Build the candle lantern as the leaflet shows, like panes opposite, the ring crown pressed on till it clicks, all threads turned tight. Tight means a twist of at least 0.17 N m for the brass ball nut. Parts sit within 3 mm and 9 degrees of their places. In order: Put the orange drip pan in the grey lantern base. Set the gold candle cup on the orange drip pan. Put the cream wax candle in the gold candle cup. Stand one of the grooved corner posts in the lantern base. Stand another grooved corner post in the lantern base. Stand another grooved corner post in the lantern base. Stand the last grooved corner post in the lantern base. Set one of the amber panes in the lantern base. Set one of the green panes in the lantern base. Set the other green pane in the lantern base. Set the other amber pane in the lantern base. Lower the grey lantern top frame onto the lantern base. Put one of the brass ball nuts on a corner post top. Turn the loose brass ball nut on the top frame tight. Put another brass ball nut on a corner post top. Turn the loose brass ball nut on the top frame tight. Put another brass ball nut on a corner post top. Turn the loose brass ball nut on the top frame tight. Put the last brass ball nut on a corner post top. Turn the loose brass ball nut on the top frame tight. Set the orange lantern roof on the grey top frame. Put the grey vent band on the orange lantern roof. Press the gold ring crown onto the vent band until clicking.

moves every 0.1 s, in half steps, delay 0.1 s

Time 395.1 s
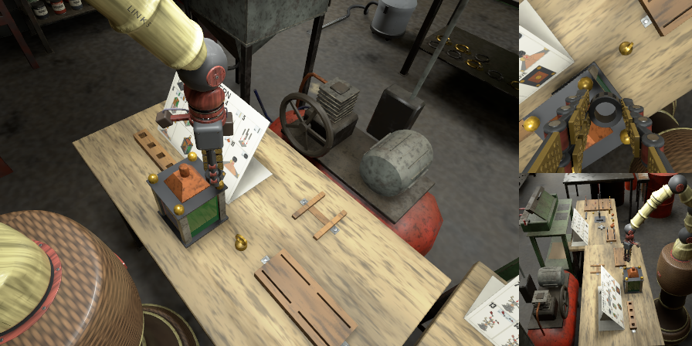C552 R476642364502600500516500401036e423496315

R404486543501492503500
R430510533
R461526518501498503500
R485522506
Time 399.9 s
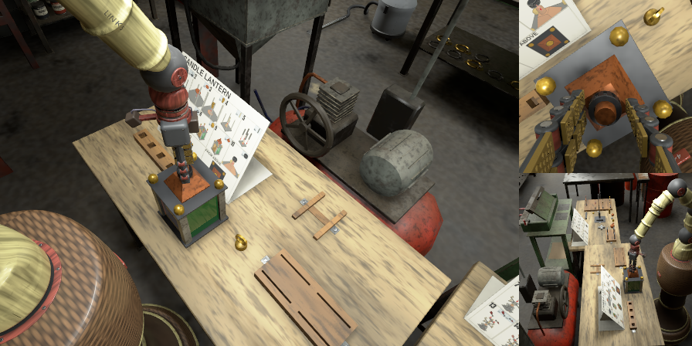C552 R462650372501600501520500402047e422498321

R535424473
R561444463
R581478451497500501500
R591512445
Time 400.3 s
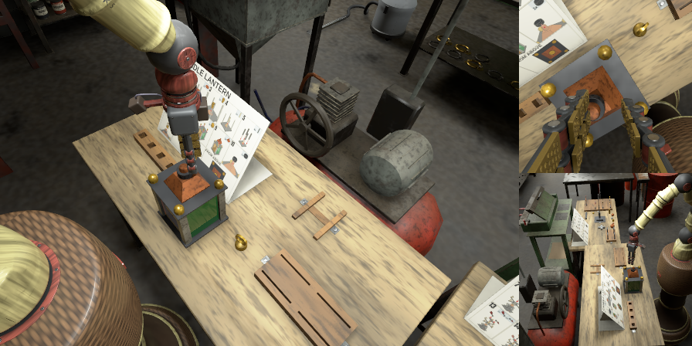C552 R473640365500600501520501402029e421495314

R589534446
R578556449
R565570456
R549586465
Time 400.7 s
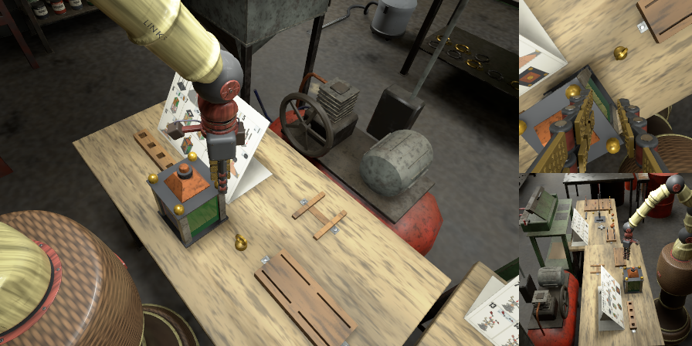C552 R489650355499600500520501402028e434500316

R534596475
R521606482
R517606486
R516604488
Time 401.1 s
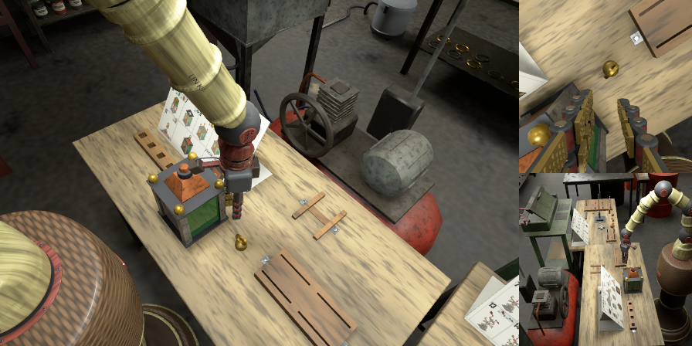C552 R495670351499600500520500402028e449512323

R514596487
R512578491
R507556492
R502528496
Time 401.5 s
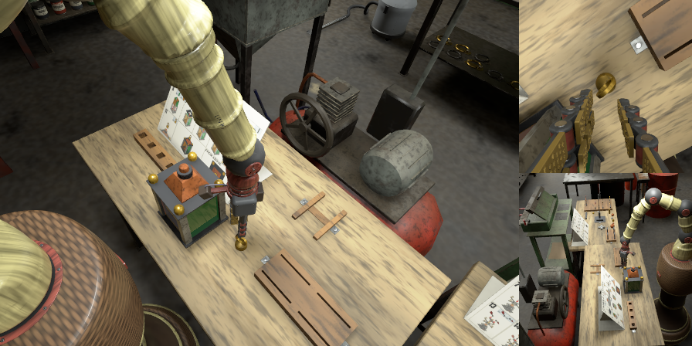C552 R498687350499600500520500402028e460523327

hold
hold
R496496498500500500500
hold
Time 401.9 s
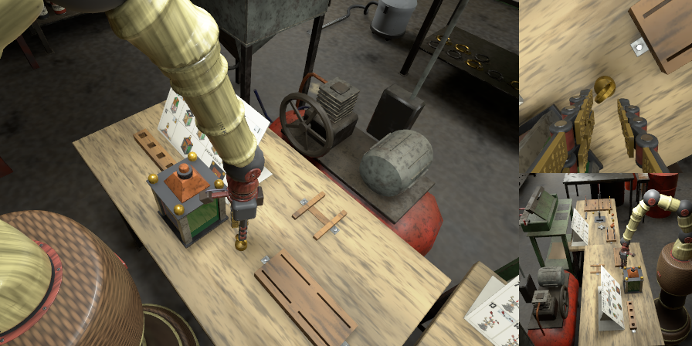C552 R498688349500600500520500402028e460524327

hold
R500500500500480500500
R500502500500456500500
R498504499500434500500
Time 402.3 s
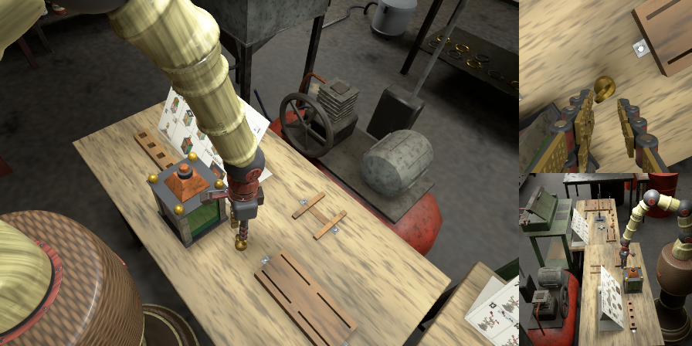C552 R498689350500600500533500406028e461524327

R498506499500420500500
R498506499500410500500
R500506500500408500500
R500506500502406501500
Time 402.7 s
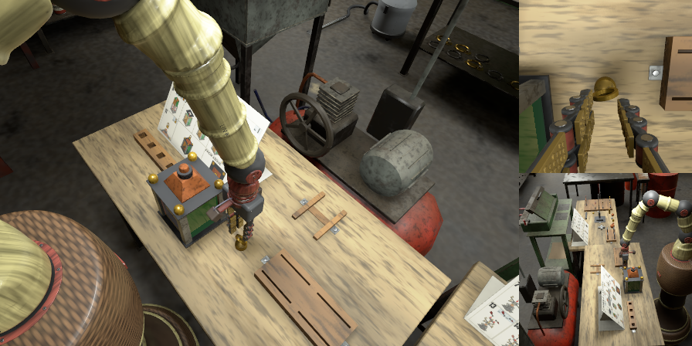C552 R498691350500600499581500441028e462526328

R500506500502406501500
R498506499501406498500
R498506499501406498500
R498506499500406500500
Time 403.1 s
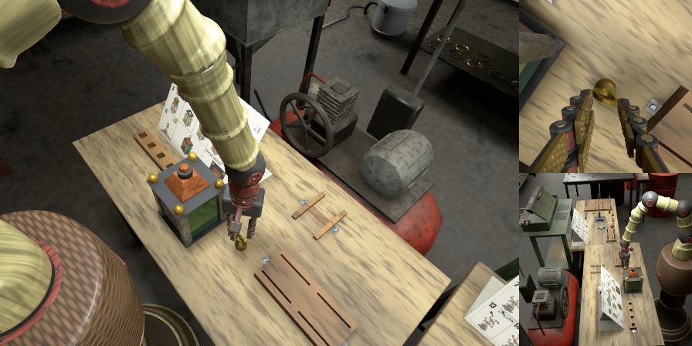C552 R498693350500600500600500503028e463527329

R500506500500406500500
R498508499500406500500
R496510498502408501500
R498522499502424501500
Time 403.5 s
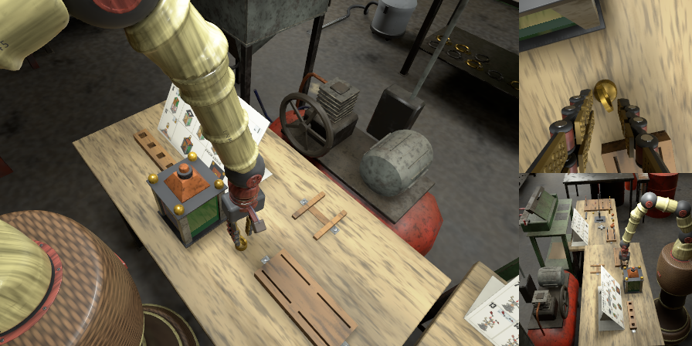C552 R499695350500600499577501563028e464529329

R498534499501442498500
R498542499501468498500
R498538499500488500472
R498522499
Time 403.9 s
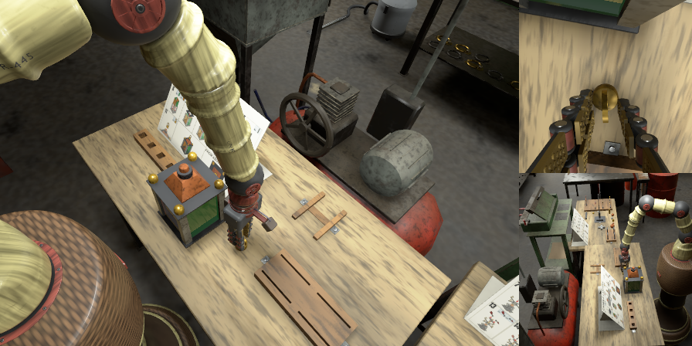C552 R499703350500600500558500582028e468535332

R496506498
hold
hold
hold
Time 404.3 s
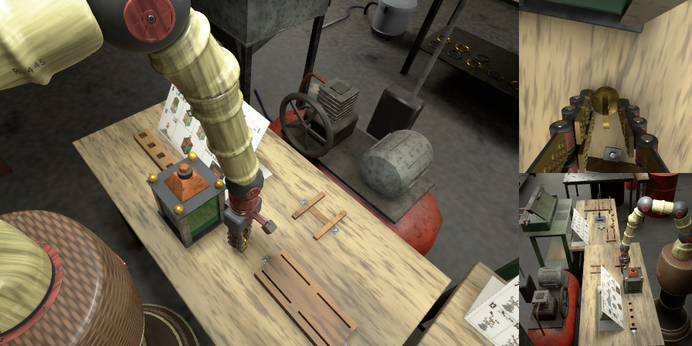C552 R499704349500600500558500582028e468536332

hold
hold
hold
hold
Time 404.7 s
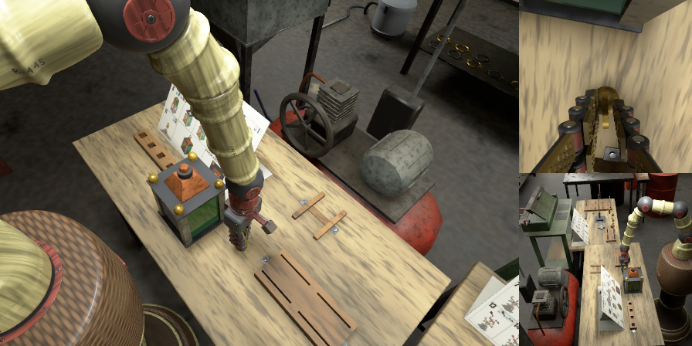C552 R499704350500600500558500582008e468536332

hold
hold
hold
hold
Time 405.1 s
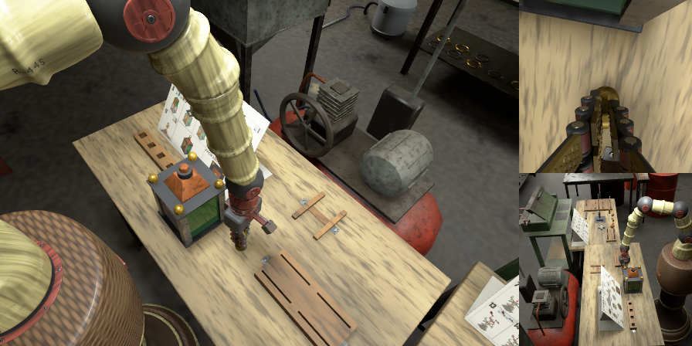C552 R499704350500600500558500582005e468536332

hold
hold
R496496500
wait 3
R497474501
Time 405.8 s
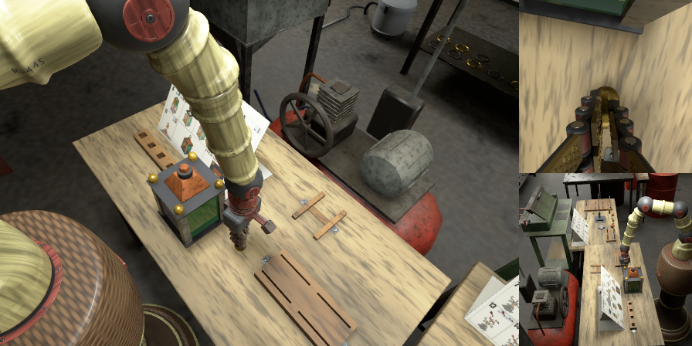C552 R498704350500600500558500582005e468536332

R495450502
R488418505
R477400508500502500500
R474388515500504500500
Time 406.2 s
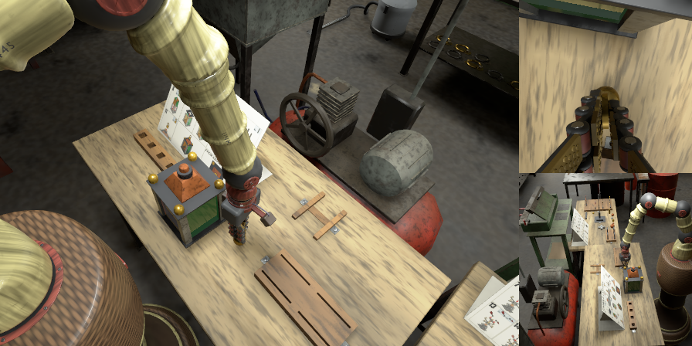C552 R497690351501600500558500581005e460525329

R470386518
R468386517499504502500
R468386517499504502500
R468388517499506502500
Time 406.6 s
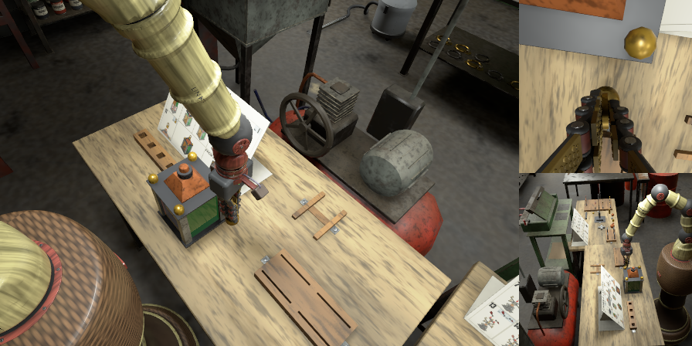C552 R491668354501600500561500579005e445509323

R468388517502506501500
R461392522502508501500
R448400529499510502500
R433412539499512502500
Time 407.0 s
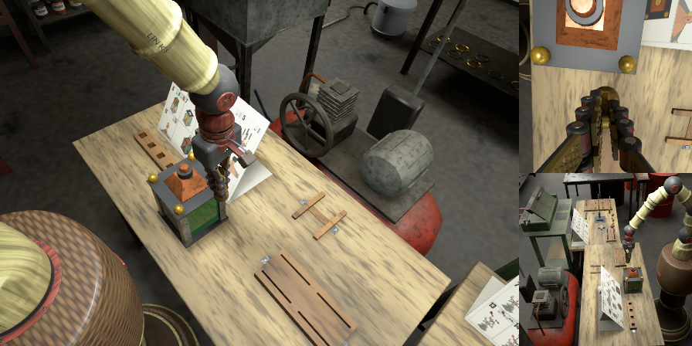C552 R483647359501600500565499576005e429498316

R423428545499516502500
R413454548501516503500
R413478548502514501500
R434508537502510501500
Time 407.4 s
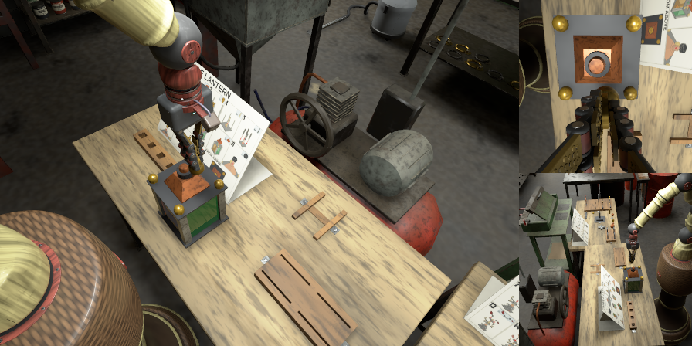C552 R466637368502600500573499569005e417493313

R464524521
R485524506
hold
hold
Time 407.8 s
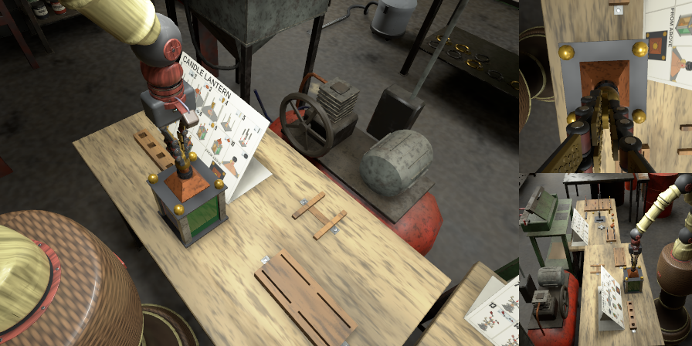C552 R462641372501600500574499567005e417494315

hold
hold
hold
hold
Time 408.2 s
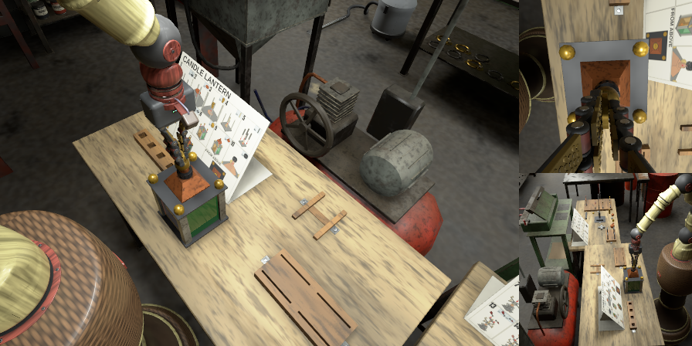C552 R461641371501600500574499567005e417494315

R504498497
hold
hold
hold
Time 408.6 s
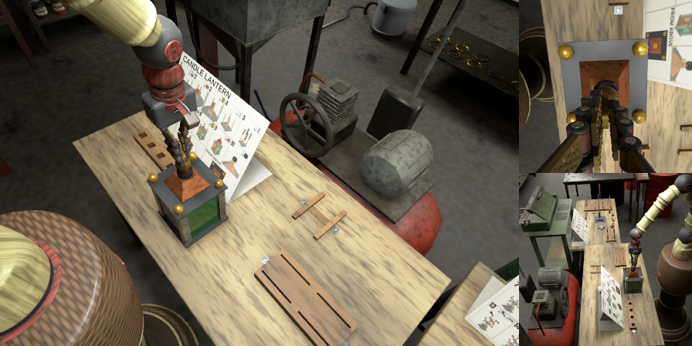C552 R462641371501600500574499567005e417494315

hold
R502502496499500502500
R502506496
R502510496
R501508498
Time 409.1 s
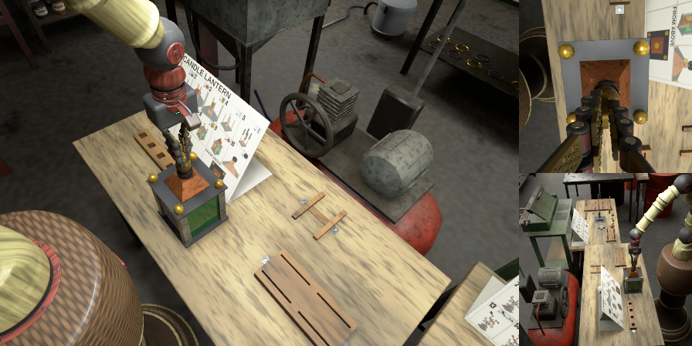C552 R462643371500600500574500567005e419495317

R500508496
R500508496
R499508497
R501508498
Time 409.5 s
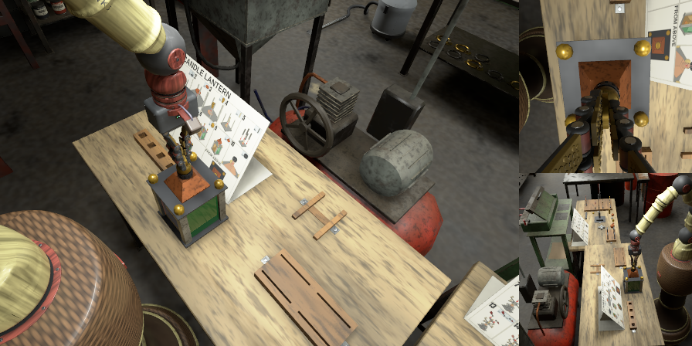C552 R462645371500600500574500567005e420496318

R499496497
hold
R501498498
hold
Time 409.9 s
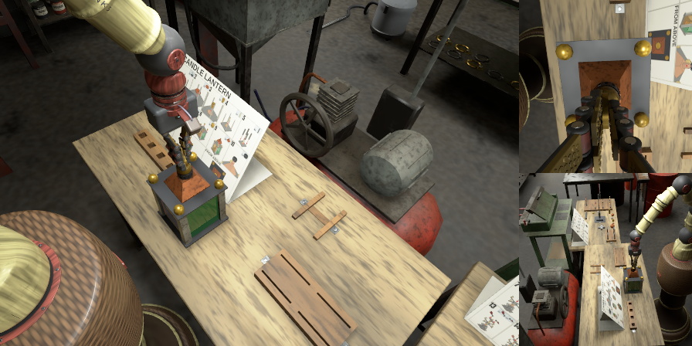C552 R462645371500600500574500567005e420496318

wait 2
R500502496
R502506496
R502510496
R502514496
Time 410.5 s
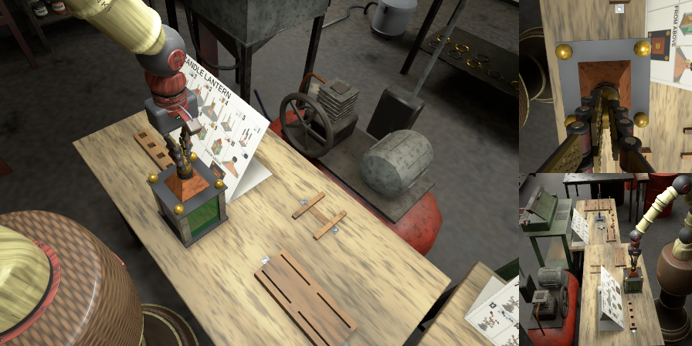C552 R462645371500600500574500567005e420496318

R499518497
R499522497500498500500
hold
hold
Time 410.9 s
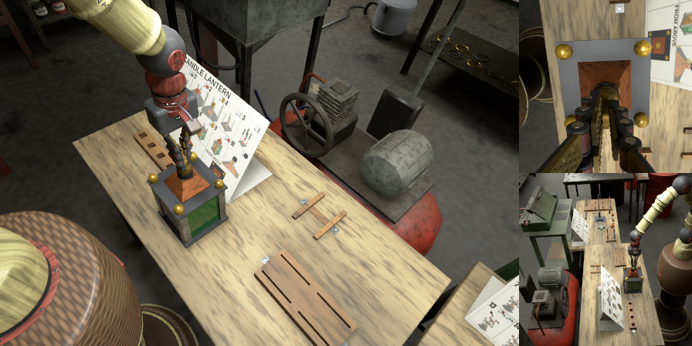C552 R462645371500600500574500567005e420496319

R502512496
R502506496
R502498496
R500492496
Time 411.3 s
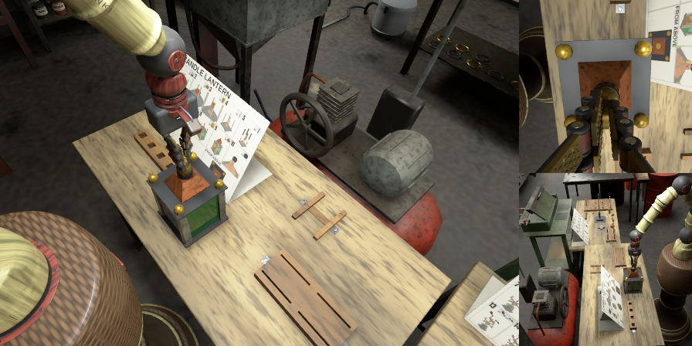C552 R462645371500600500574500568005e420496319

hold
R500492496
hold
R499492497
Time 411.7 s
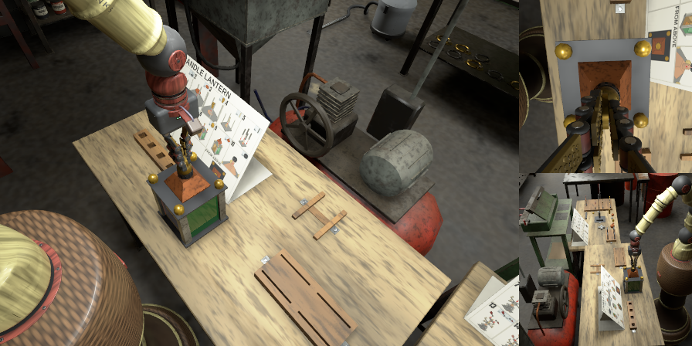C552 R462645371500600500573500568005e420496318

R499492497
hold
hold
R501498498
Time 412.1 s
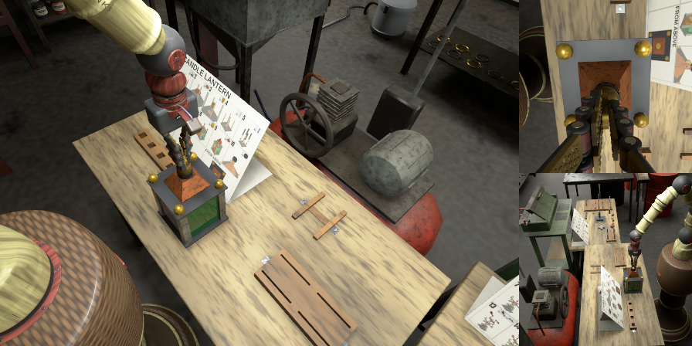C552 R462645371500600500574500568005e419496318

R501500498500500500518
R500500496
hold
hold
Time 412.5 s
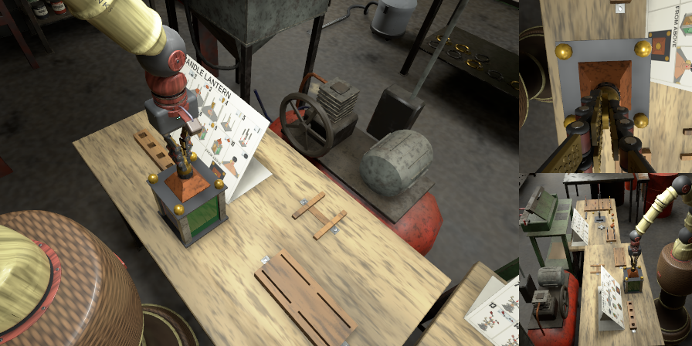C552 R462645371500600500574500568009e420496318

hold
hold
hold
hold
R499488497
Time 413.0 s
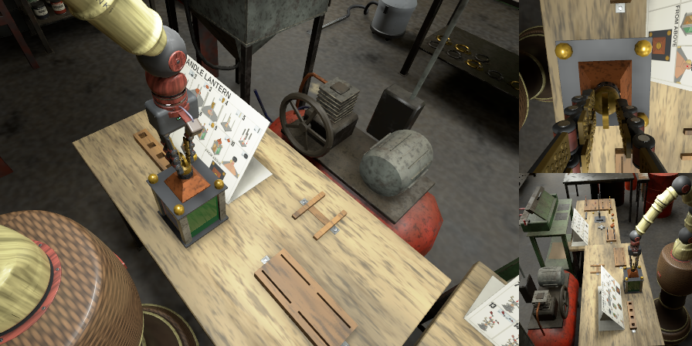C552 R462645371500600500574500568024e420496318

R499466497
R502440496
R503414495
R513408480
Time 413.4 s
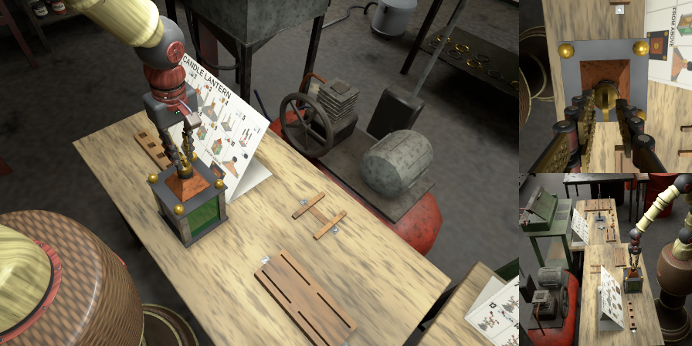C552 R462638371500600500574500568024e415493312

R536430451
R554462425
R564484412
R560492419
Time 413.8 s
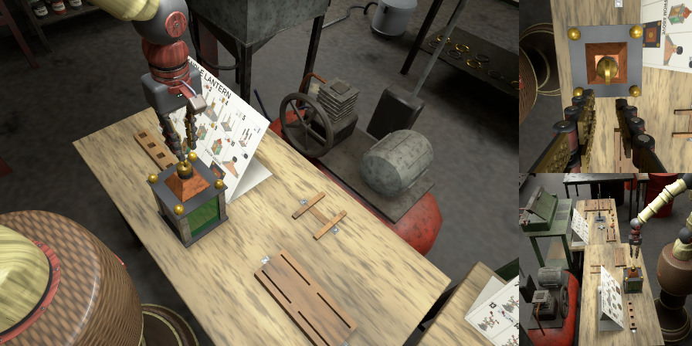C552 R470625361500600501574500568024e412490304

R547496434
R531496455
R515498476
hold
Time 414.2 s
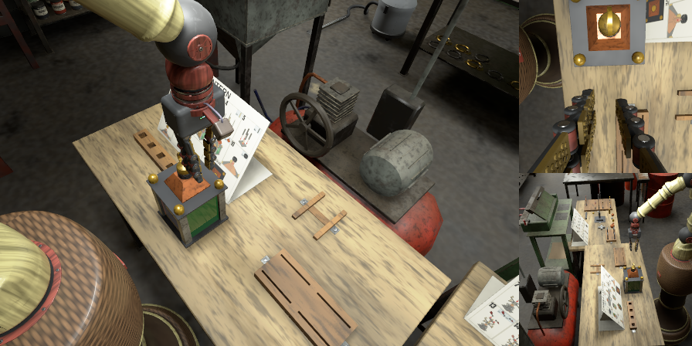C552 R478625349500600500574500568024e412490301

hold
hold
hold
hold
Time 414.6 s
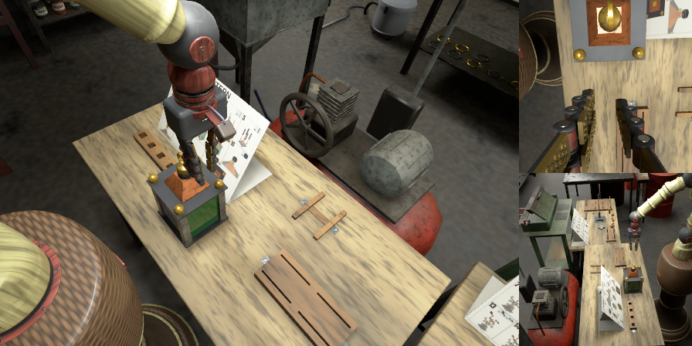C552 R479625349500600500574500568024e413490302

R497496496
hold
hold
hold
hold
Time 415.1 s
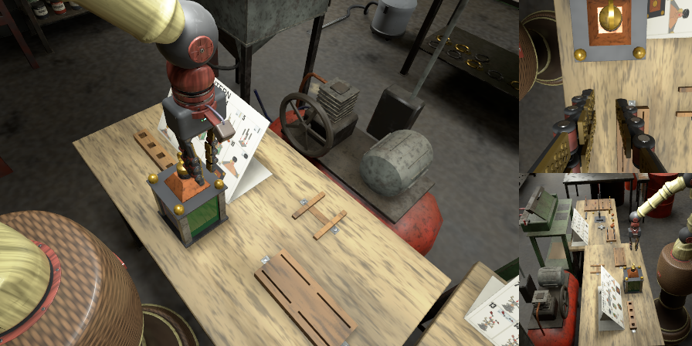C552 R478625349500600500574500568024e412490301

hold
hold
hold
hold
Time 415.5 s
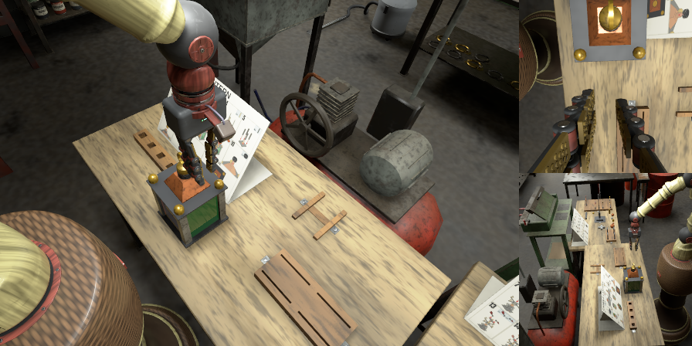C552 R478625349500600500574500568024e412490301

hold
hold
hold
hold
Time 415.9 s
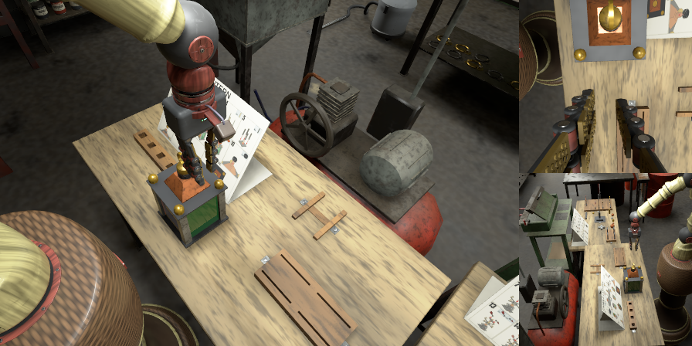C552 R478625349500600500574500568024e412490301

done
